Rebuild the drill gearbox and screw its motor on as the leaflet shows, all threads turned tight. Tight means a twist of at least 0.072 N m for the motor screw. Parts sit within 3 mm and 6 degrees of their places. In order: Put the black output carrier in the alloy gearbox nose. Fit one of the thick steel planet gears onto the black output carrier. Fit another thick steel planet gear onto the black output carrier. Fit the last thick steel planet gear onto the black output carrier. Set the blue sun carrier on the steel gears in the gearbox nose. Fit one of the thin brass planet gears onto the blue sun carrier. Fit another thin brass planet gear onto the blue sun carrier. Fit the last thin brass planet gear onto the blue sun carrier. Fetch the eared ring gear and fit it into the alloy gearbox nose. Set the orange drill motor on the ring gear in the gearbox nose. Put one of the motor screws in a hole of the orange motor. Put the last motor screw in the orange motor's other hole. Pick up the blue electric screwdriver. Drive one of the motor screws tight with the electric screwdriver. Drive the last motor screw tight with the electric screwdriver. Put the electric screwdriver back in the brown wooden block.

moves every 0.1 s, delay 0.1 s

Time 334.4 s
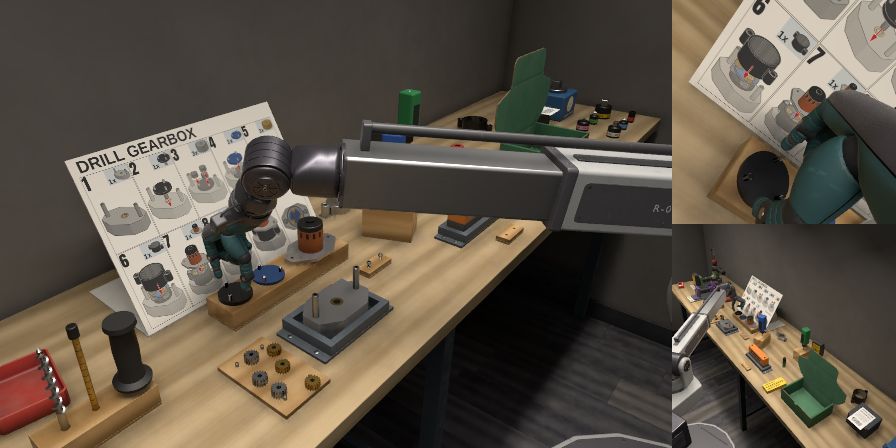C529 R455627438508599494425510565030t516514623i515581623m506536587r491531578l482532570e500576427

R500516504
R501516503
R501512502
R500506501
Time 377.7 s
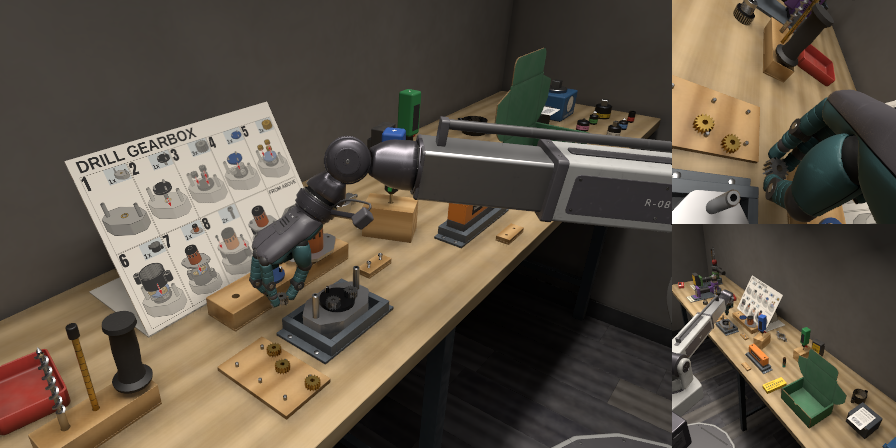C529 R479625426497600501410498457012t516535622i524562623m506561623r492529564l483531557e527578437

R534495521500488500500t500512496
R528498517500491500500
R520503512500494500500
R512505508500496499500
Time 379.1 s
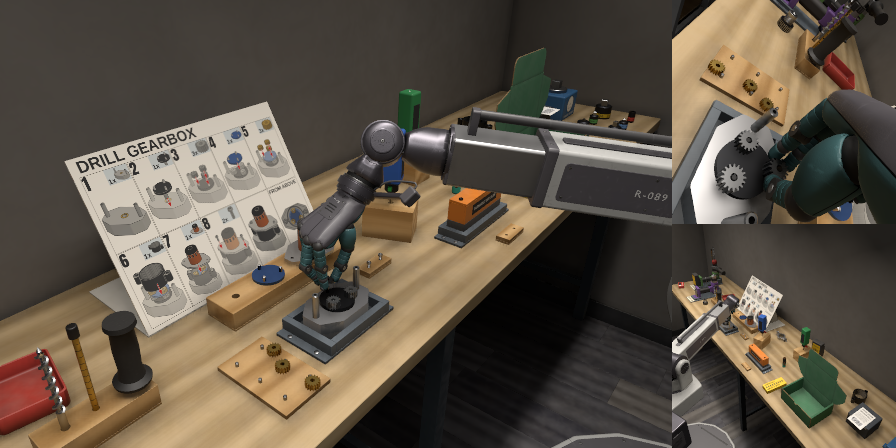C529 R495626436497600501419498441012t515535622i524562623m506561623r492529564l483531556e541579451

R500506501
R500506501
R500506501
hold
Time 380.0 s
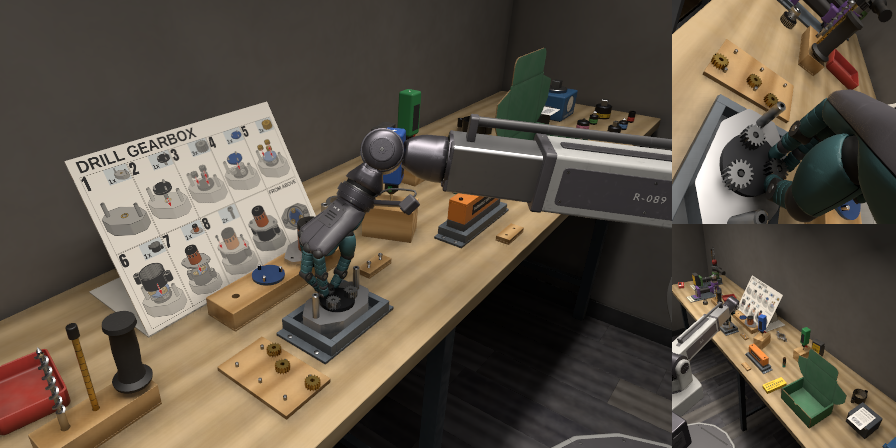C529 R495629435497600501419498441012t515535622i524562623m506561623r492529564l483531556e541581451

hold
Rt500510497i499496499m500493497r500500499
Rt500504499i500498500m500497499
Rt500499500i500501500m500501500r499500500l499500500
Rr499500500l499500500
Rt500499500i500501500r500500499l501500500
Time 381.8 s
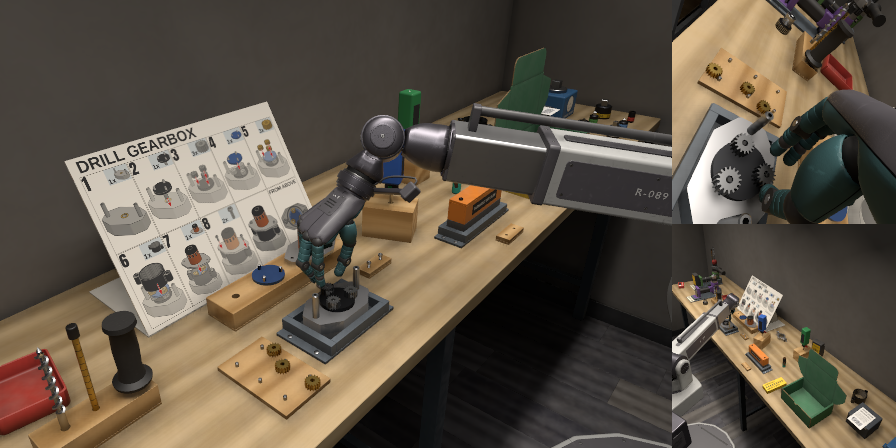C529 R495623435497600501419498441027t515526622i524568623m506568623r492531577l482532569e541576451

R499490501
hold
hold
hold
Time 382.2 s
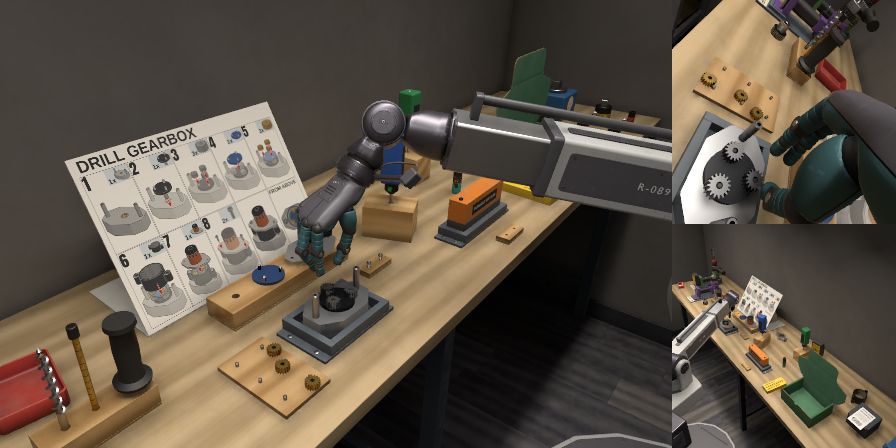C529 R495618435497600501419498441025t515527622i524568623m506568623r492531578l482532570e541572451

hold
Ri500501500
Rt500493501i499508500m499494497
Rt500481503i497521500m499485491
Rt500471502i494530497m499475479
Rt500472499i495528495m500476470
Rt500479497i494517495m501483473
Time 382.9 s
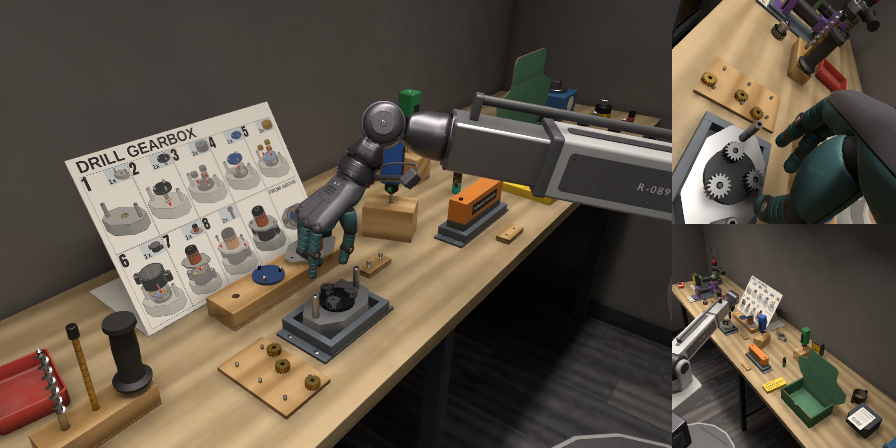C529 R495619435497600501419498441044t515511625i521586623m505553614r492531578l482532570e541572451

hold
Ri498502499m501497493
Rt500498500
R498499503500502500500t500504500i500498501
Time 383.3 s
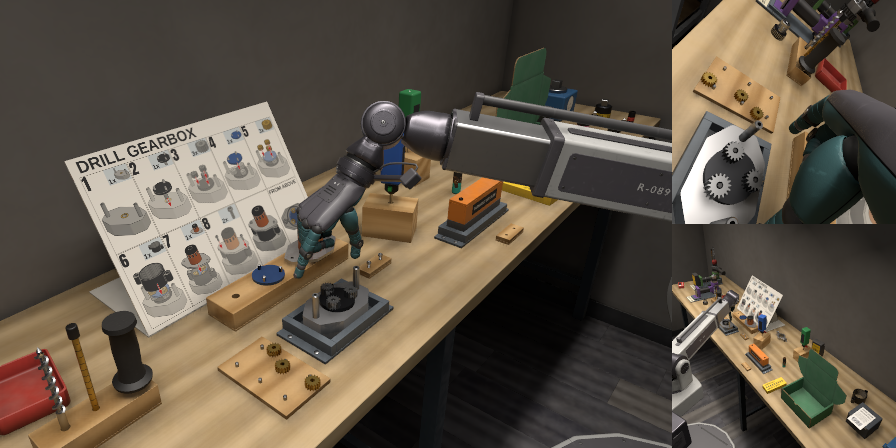C529 R495619435497600501419498441064t515491622i516603618m506537588r492531578l482532570e541572451

R494497505500506499500t500508500i500495502
R490496507499511499500t500511500i499492502
R488498509499515499500t500511500i499490503
R488500509500517498500t500511500i500490502
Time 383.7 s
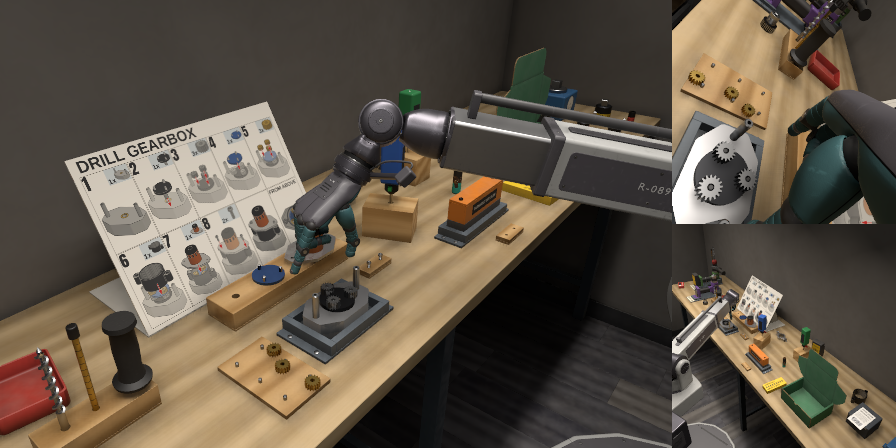C529 R493618437498600501414498449055t515498622i515599620m507536587r492531578l482532570e540571450

R487502509500518498500t500511500i500493502
R487503509499518498500t500509500i500492501
R487503508499517499500i500492501
R488503508500517499500t500498500i500488501m500500499r500500499l501500500
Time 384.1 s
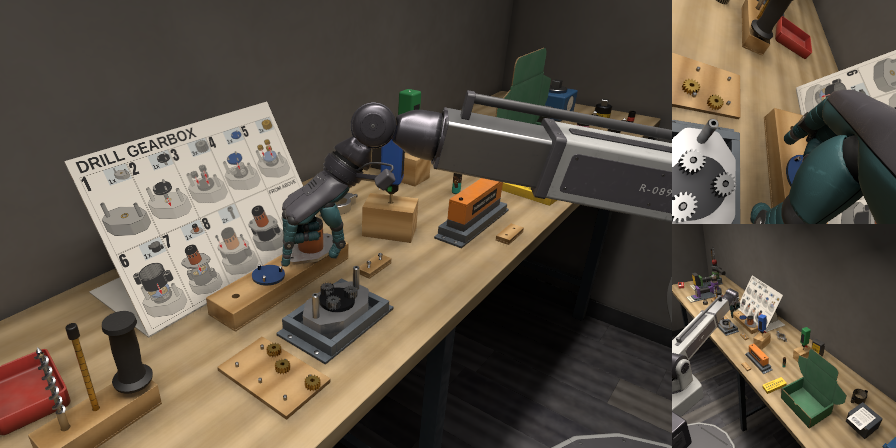C529 R487618441501600500404501473037t515511622i515588622m507536587r492531578l482532570e537571449

R488503509500518498500t500493500i500496500r499500500
R488504509500518498500t500496500i500499500
R487504509500517499500t500502500
R487504509500517499500t500504500
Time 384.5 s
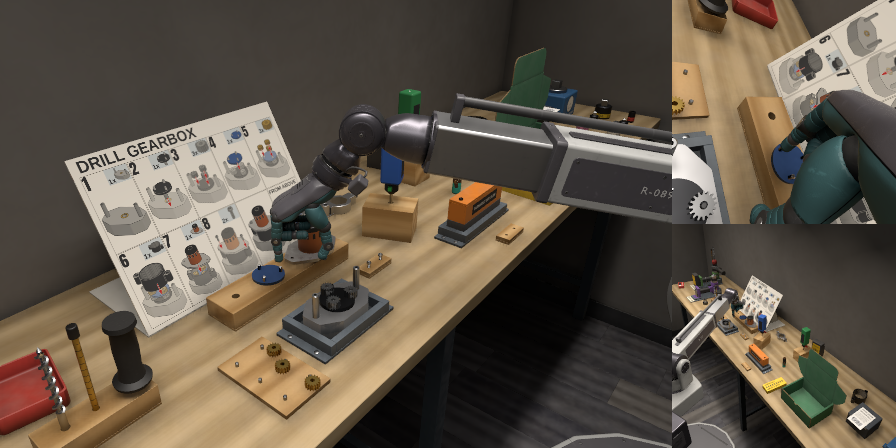C529 R482620444504600499400504502036t515508622i515581623m507536586r491531578l482532570e531572445

R488504508499518498500t500505500
R488504508499518498500t501511499i501488500m500499499r501500498l501500499
R488504509500517498500t500502500i499500500m500500501r501500500l500500501
R488504509500517498500i500502500
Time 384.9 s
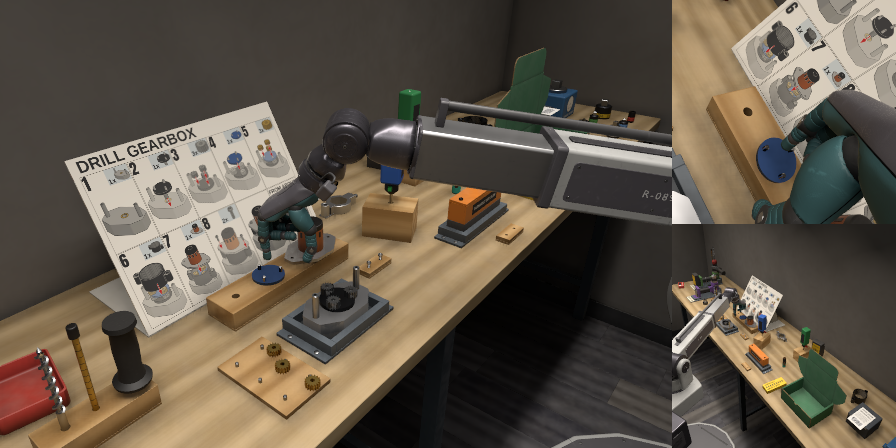C529 R477622447506600496403506525029t515514622i515579623m507536586r491531578l482532570e526573443

R488505509500518499500
R488506508500518499500
R488506508500517498500
R490507508499515498500
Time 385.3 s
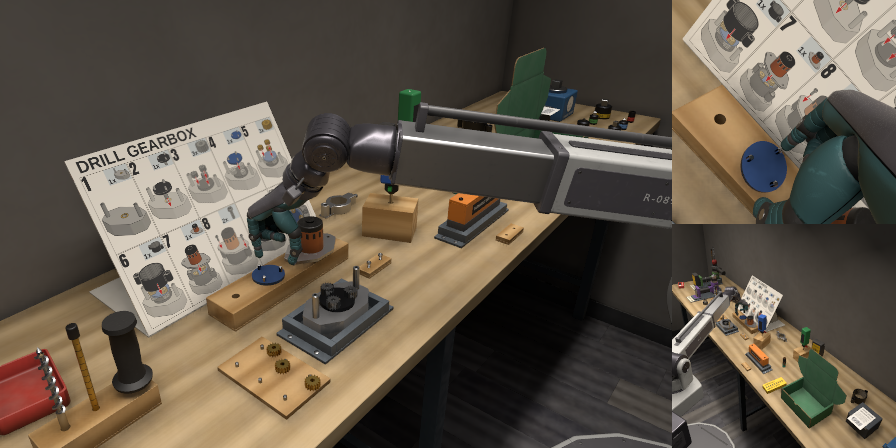C529 R472624451507600494414509550030t515514622i515581623m507536587r492531578l482532571e519574441

R492508507499512499500
R494507505500508499500
R497504503
R500501501500501500500
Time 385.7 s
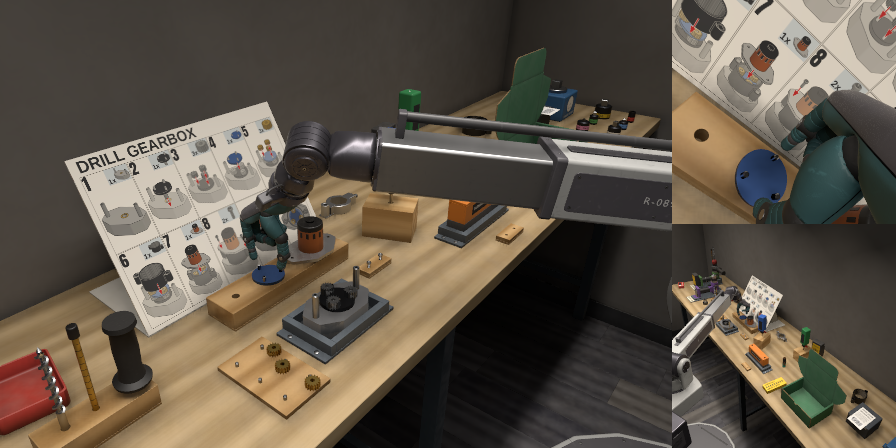C529 R468627453508599492424511565030t515513622i515581623m507536587r492531578l482532571e512576440

hold
R500500501
R500503501
R500509501501500500500
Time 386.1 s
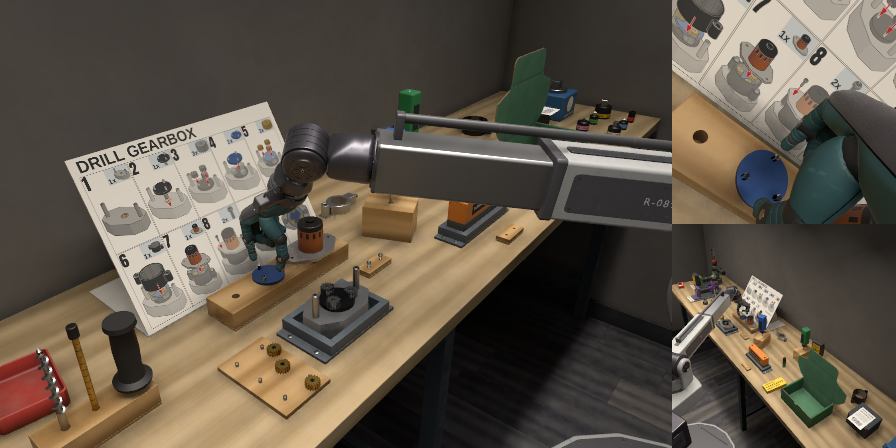C529 R468628453508599492425511565030t515513622i515581623m507536587r492531578l482532571e512577440

R500514501
R499513501
R500509501
R500504501
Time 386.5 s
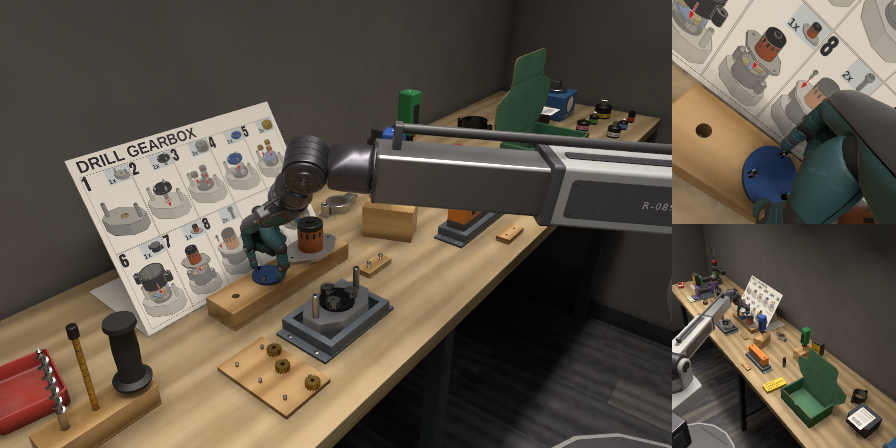C529 R468632453508599493425510565030t515513622i515581623m507536587r492531578l482532571e512581440

hold
R500502501500500499500t500501500
Rt500505500i500496500
hold
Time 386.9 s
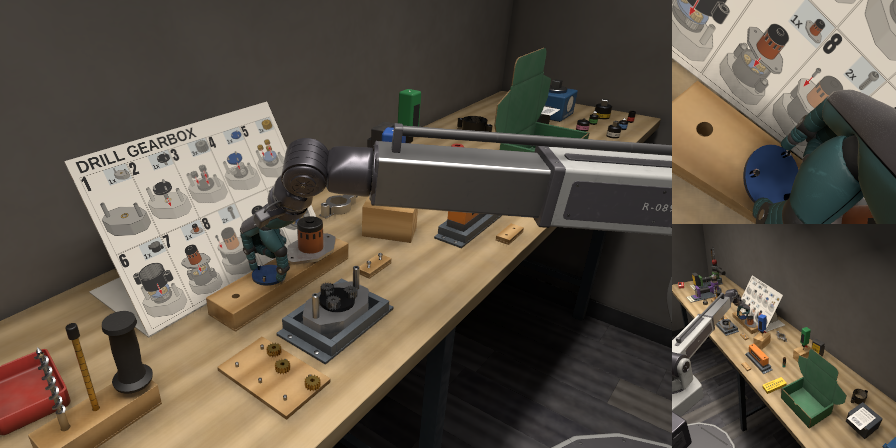C529 R468633453508599494425510565029t515514622i515581623m507536587r492531578l482532571e512581440

Ri500496500
Ri500496500
Ri500501500
Rt500498500i499500500
Rt500505499i500493500m500500498r500500498l501500499
Rt501513497i501484499m500498496r500499496l502500497
Rt501519496i502478498m500498496l502499496
Rm500498496r500499496l502499496
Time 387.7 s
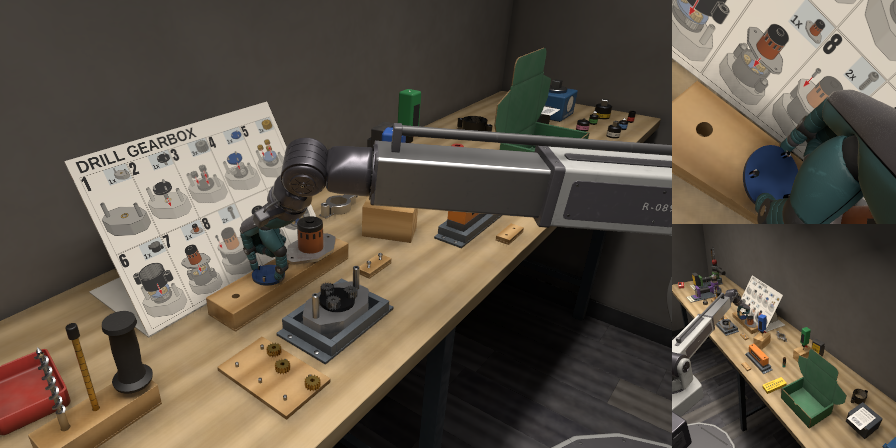C529 R468633453508599494425510565024t515517622i515578623m507535585r492531576l482532569e512581440

Rt501518496m500498496r500499496l502499496
Rm500498496r500499496l501499496
Rm500499496r500499496l501499496
Rm500499496r500499496l501499496
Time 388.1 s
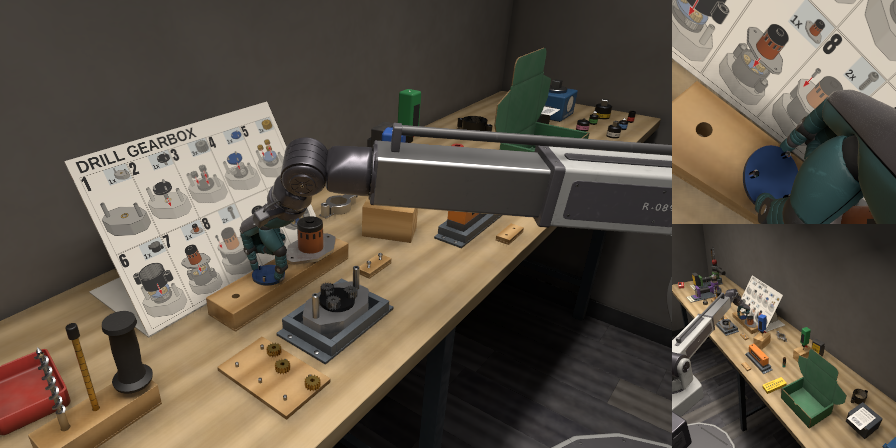C529 R468633453508599494425510565023t515518622i515578623m507533579r492529572l484530563e512581440

Rm500499496r500499496l501500497
R501499500t502518496m500499496r500499496
R501496500m500499496r500499496l500501498
R500495501
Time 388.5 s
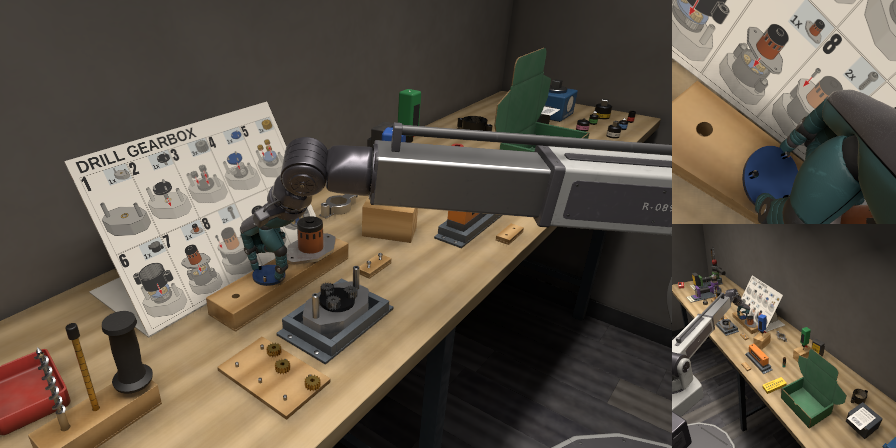C529 R468632453508599494425511565022t515517622i515577623m507532575r492528568l484530559e512581440

Rt502519495m500500497r500500496l500501499
hold
Rm500501498l500501499
hold
Rm500501498r499501497
hold
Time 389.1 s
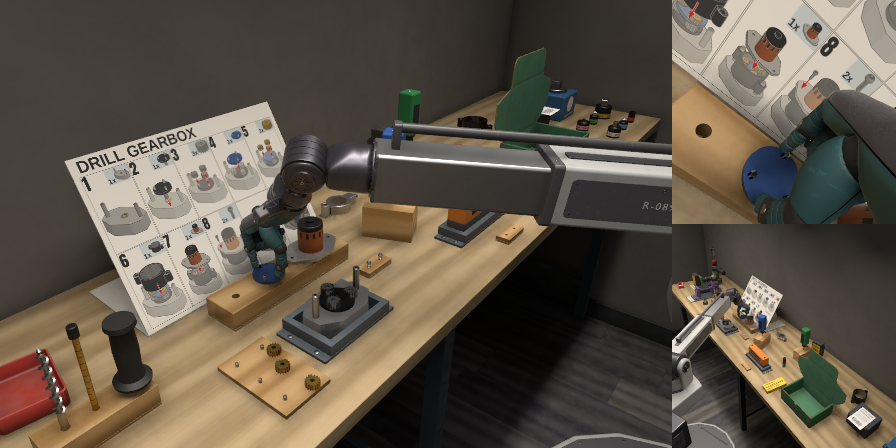C529 R468632453508599494425511565023t515517622i515577623m507532571r492528565l483531557e512580440

R500495501
R501489501
R505483497499500500500
R512480493
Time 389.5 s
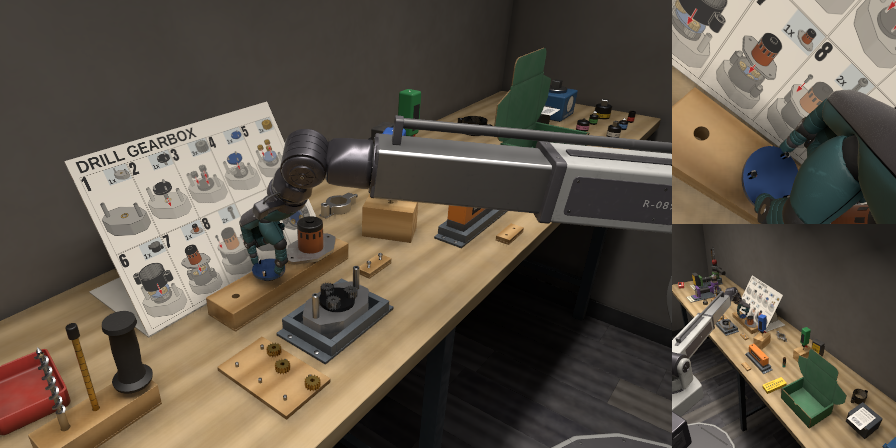C529 R468629453508599493425511565023t515517622i515577623m507533570r492529564l483531556e512578440

R522481486499500501500
R530485480498499501500
R534489478
R534492478498500500500
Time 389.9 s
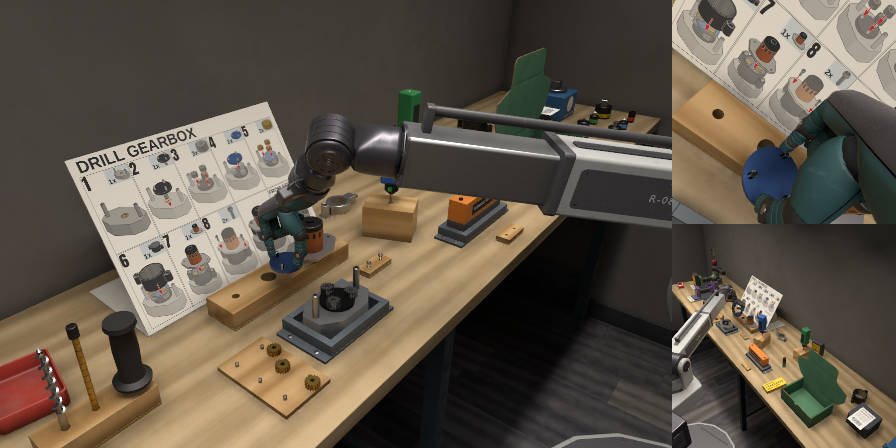C529 R479622446507599491424511565023t515517622i515577623m507533570r492529564l483531556e521572435

R532494479498500501500
R528496481
R524498485
R520500487499499500500
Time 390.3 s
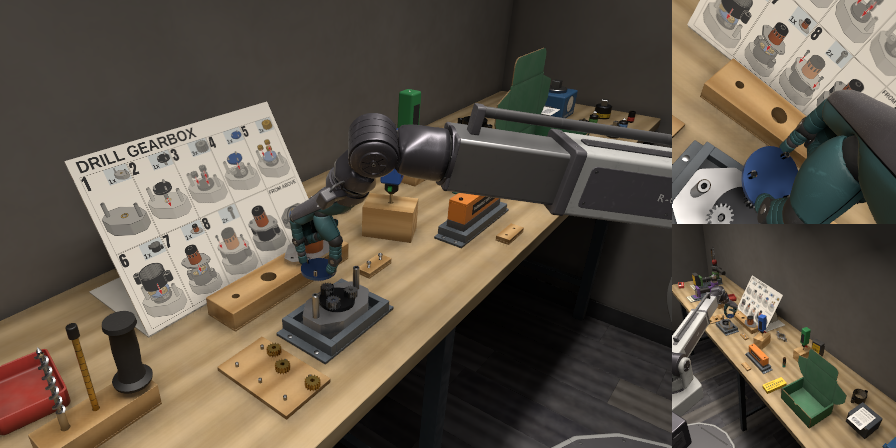C529 R492619436506599490424511564023t515517622i515577623m507533570r492529564l483531556e536570428

R514502491
R509504494
R504504498499500499500
hold
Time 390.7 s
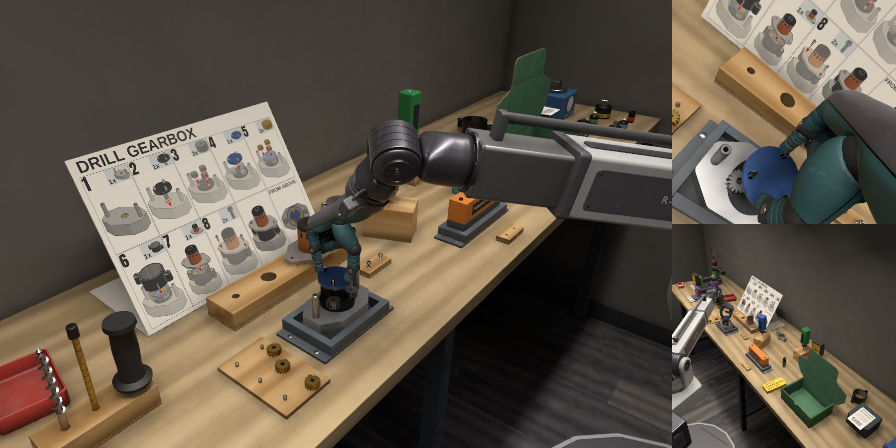C529 R497621432506599489424511564023t515517622i515577623m507533570r492529564l483531556e543571424

hold
hold
R500500501
R500502501
R500505501
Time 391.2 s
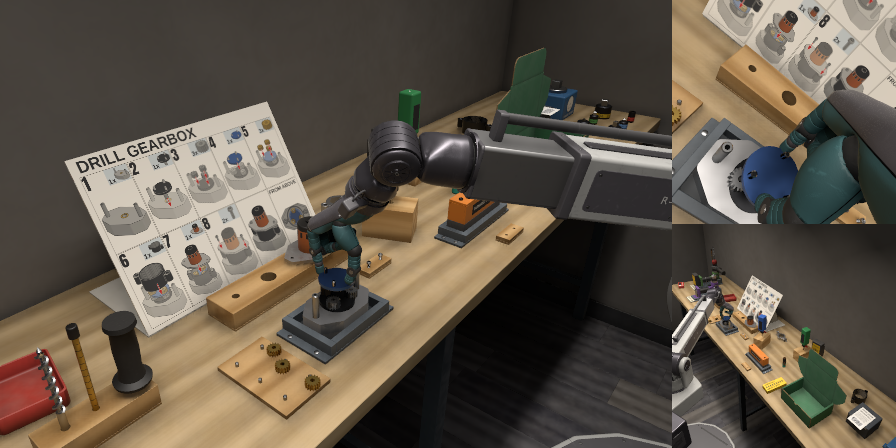C529 R497621432506599489424512564023t515517622i515577623m507533570r492529564l483531556e542572425

R500506502
R500505502
R500505501
R499505501
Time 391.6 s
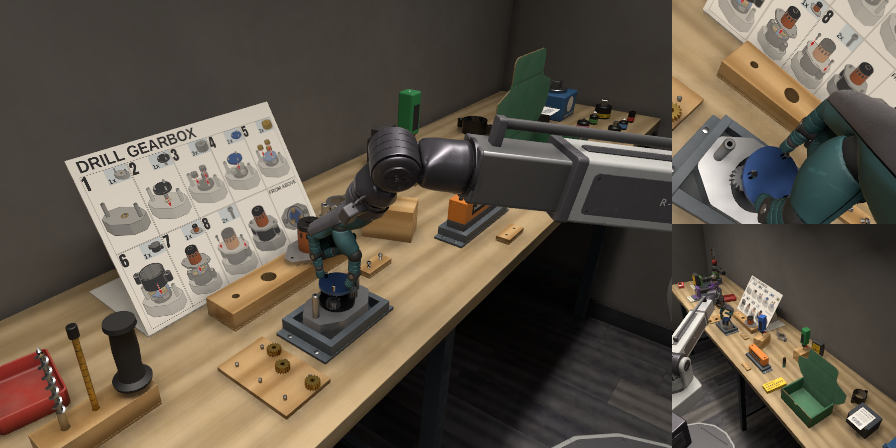C529 R498623432506599489424512564023t515517622i515577623m507533570r492529564l483531556e543574425

R499505501
R500505501
R500503501
hold
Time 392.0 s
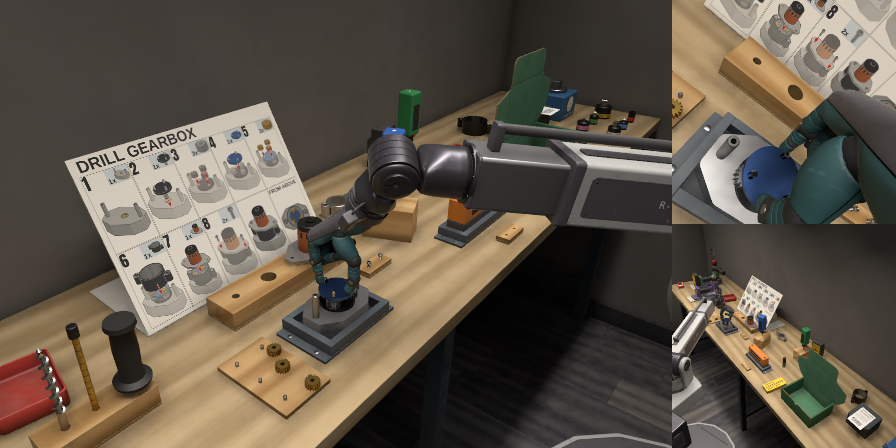C529 R497626432506599489424512564023t515517622i515577623m507533570r492529564l483531556e543576425

hold
Rt501513497i501488499r500500499
Rt500503500i500497500r500500499
Rt500499500i500501500r499500500l499500500
Rr499500500l499500500
Rt500499500i500501500r500500499l501500500
Rt500498500i500501500r501500500l501500500
R500498501t500496500i500504500m500500501l501500501
R500493501t500494500i500506500m500501507r500501506l500499505
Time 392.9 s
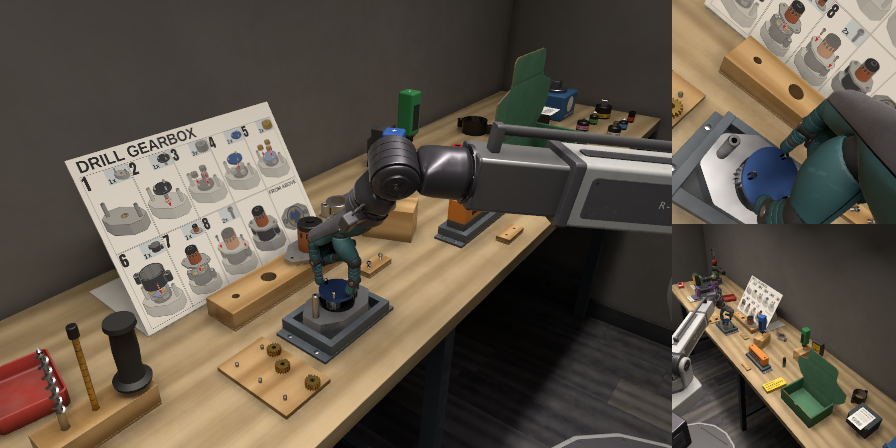C529 R497626432506599489424512564025t515516622i515579623m507533570r492529564l483531556e542576425

R500488501t500496500i500504500m500502509l500500509
R500485502t500499500i500501500m500502509l500501510
R500486502t500502500m499502508r499500506l500501506
R500492501m499502505r499500505l500501504
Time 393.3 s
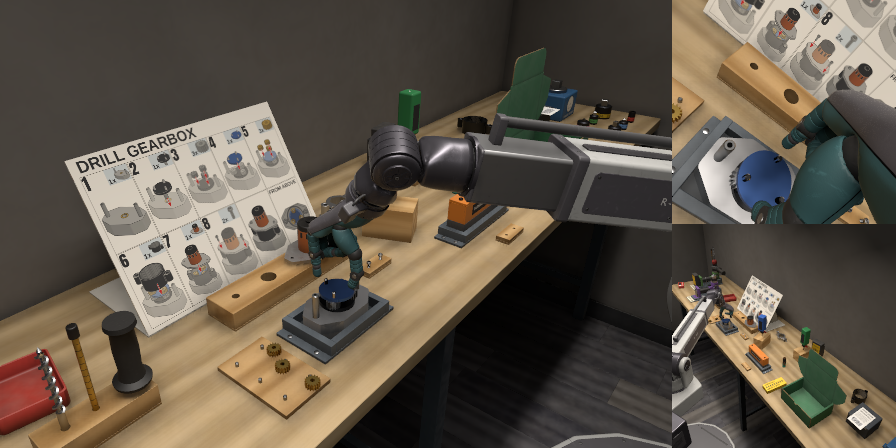C529 R497622432506599489424512564033t515511622i515583623m507534578r492530570l482531563e543572425

Ri500499500r499500505
R499500501m500501503r500501503l500501502
Rr500501502l500501502
Rr500501502l500501502
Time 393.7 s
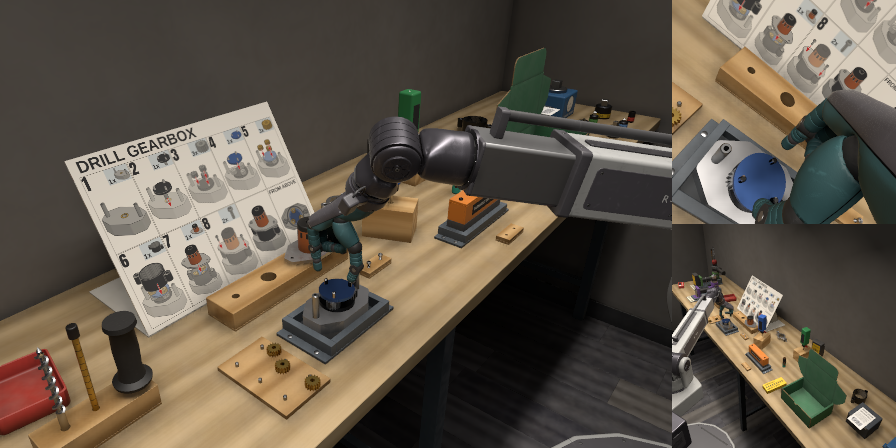C529 R497620432506599489424512564031t515513622i515582623m506536583r491530576l482532567e542570425

Rm500500502r500501501l500500503
Rt500499500i500502500m500501503
Rt500493501i502508499m499507513l500500501
Rt500485501i505515498m498526530l501500501
Rt500480500i504518497m498555535
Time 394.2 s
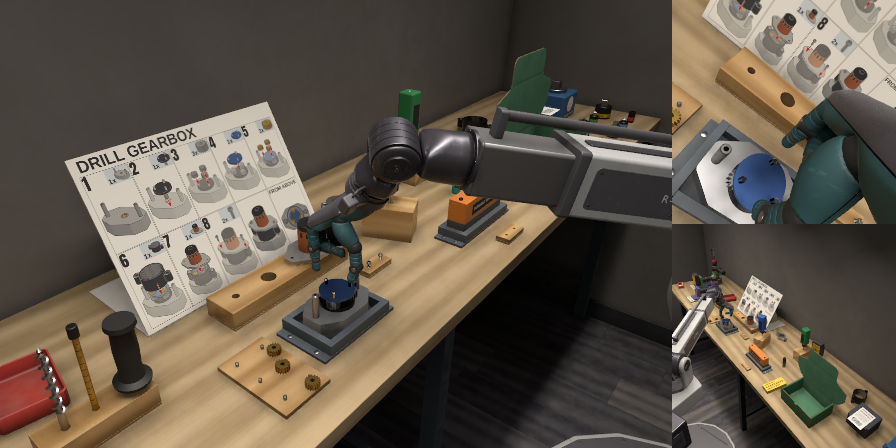C529 R497620432506599489424512564038t515510623i516587623m506539593r491531578l482532570e542570425

Rt500483499i506514497m501556525
Ri505508498m502541510
Rm502523499
hold
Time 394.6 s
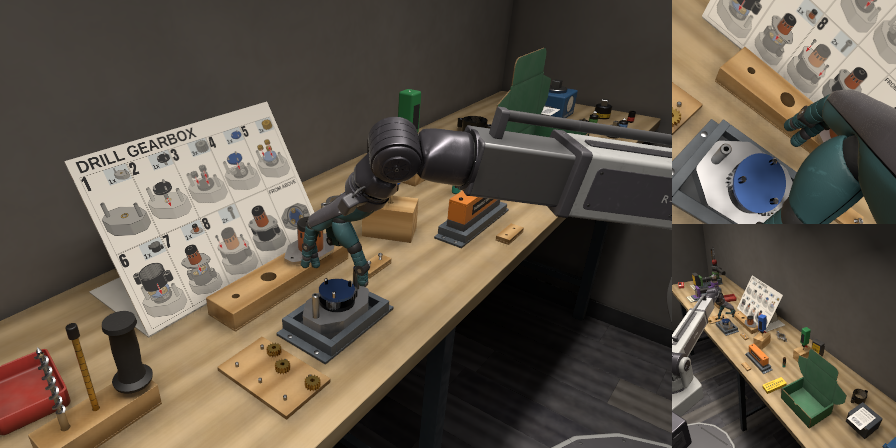C529 R497620432506599489424512564093t515491622i523603619m506597625r491532578l482532570e542570425

Ri500499500m500504499
R496497496500498500500t500504500i500496501m500496500
R492494488501495501500t500508500i500493502m500492500
R485495478502491502500t500511500i500491503m500490500
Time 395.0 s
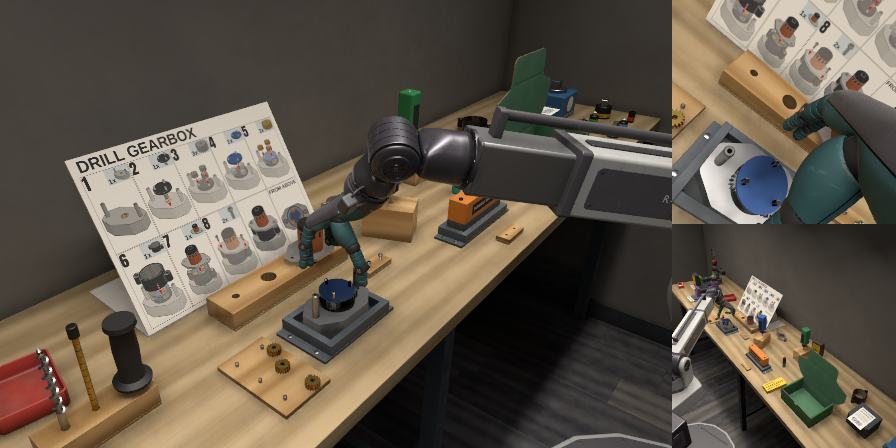C529 R496619431506599489423512562093t515492622i524601620m506602623r491532578l482532570e542570424

R480498469502486502500t500511500m500489500
R476503462502483502500t500511500i500494502m500489500
R475506460503482503500t500511500i500493501m500488500
R476513462503483504500t500510500i500491501m500489500
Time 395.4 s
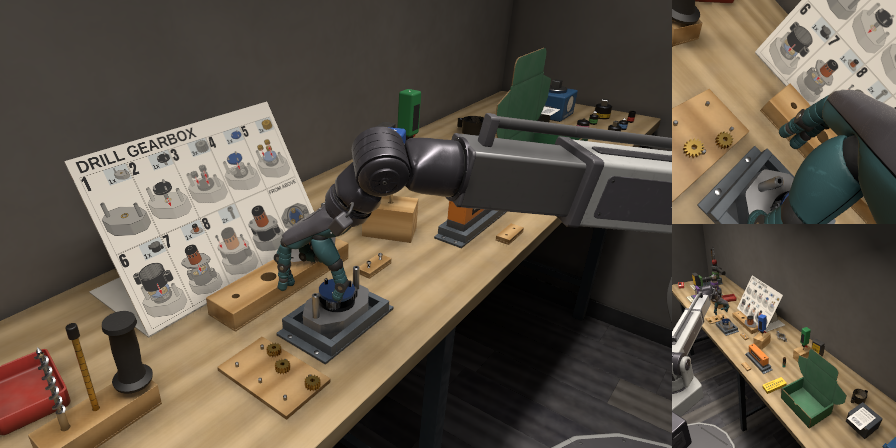C529 R487619416505600494411507545070t515505622i524592622m506589623r491532578l482532570e537570415

R479520467502484503500t500507500i500489501m500489500
R485525477502485503500t500506500i500489500m500489500
R491527486501487503500t500505500i500490500m500488500
R495523493501491502500t500505500i500493500m500495500
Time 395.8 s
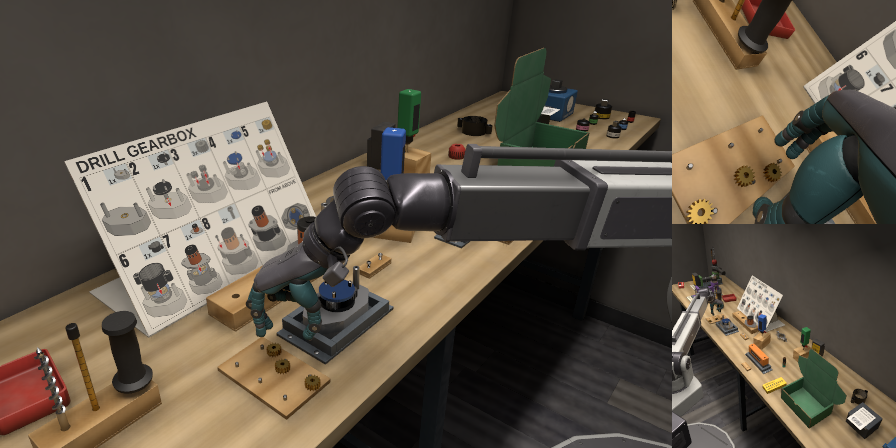C529 R479628404502600499403502523047t515515622i524579623m506575623r491532578l482532570e531577406

R498518498500495501500t500506500i500495500m500495500
R500511500t500507500i500493500
R500504502500499500500t500508500
Rt500503499i500493499m500496499
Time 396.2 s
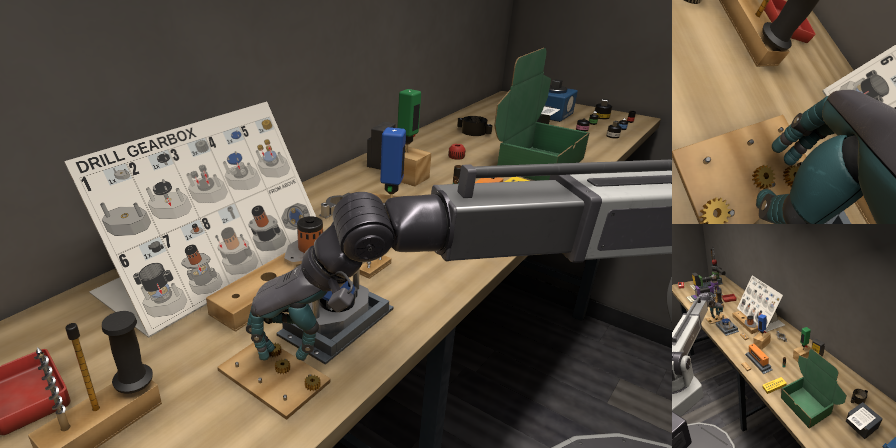C529 R479634402500600500401500516033t515522622i524571623m506569623r491532578l482532570e531585406

Ri500498500m500499500
R500500501t500502500
R500505501t500508498i500497499m500498499r500500499l500500499
R500511501t500499500i500499500m500499500l500501500
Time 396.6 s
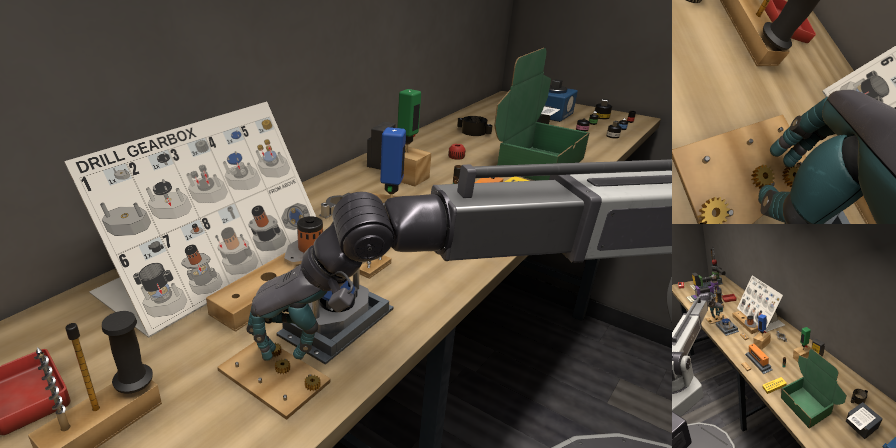C529 R479634402500600500401500516027t515525622i524568623m506567623r491532578l482532570e531585406

R499513501t500501500i500496500m500496500
R499511501t500502501l500500501
R500507501t500503500i500495499m500496500
Rt500504500i500494499m500495500
